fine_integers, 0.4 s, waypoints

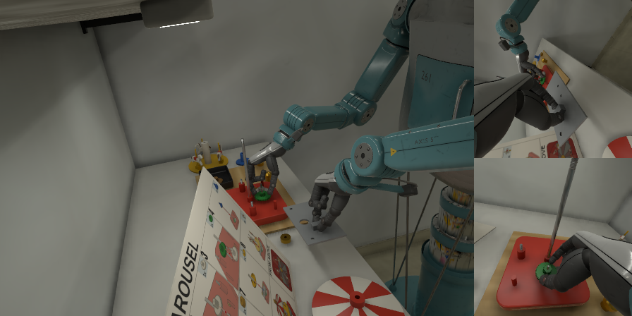R 547 -79 860, 14 44 -88, 95 -30 0, 17, tips 15 24 124, 16 68 125, 7 44 69. L 457 143 902, 37 5 -93, -12 99 0, 3, tips 15 -33 124, 16 -58 125, 6 -45 62. Base. Camera 624 678 1338, -3 -90 -44, -99 9 -13
54681,-7884,86002,-22631,-16528,-5619,1661,1530,2438,12429,1592,6833,12504,655,4365,6852,45663,14317,90217,-1711,27524,347,335,1533,-3322,12389,1596,-5795,12528,646,-4520,6239,0,0,0

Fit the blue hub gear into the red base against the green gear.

54485,-8430,87048,-22627,-16533,-5635,1954,1501,2242,12427,1546,7091,12558,655,4365,7352,45666,14315,90234,-1712,27524,342,5,1582,-3919,12244,1696,-5088,12311,639,-4475,6321,1,8,-3
